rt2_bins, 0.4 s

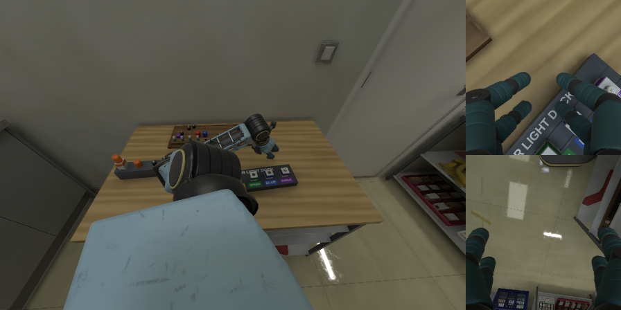R 411 -181 274, 0 0 -100, 0 100 0, 112, tips 19 -66 131, 19 66 131, -19 66 131, -19 -66 131. L 350 505 115, 41 27 -87, 56 -83 1, 26, tips 19 21 131, 19 -21 131, -19 -21 131, -19 21 131. Base. Head 74 47. Camera 73 77 618, 18 65 -73, 96 -27 0

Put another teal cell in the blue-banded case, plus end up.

0 128 128 128 128 128 128 0 128 128 128 128 128 128 128 128 128 128 128 128 74 182 129 129 129 117 196 128 128 128 128 128 128 128 128 128 128 128 128 128 128 128 128 128
